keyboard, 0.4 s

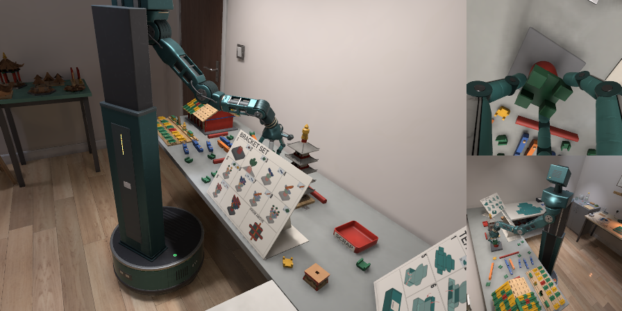R 205 637 1270, 0 100 -1, -93 0 -37, 61, tips 0 -37 152, 34 20 152, -34 20 152. Base. Camera 729, 2 45 89, 100 -5 0

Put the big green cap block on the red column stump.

> f1 x2 thumb 0 -3 1 index 11 3 2 middle -11 2 2
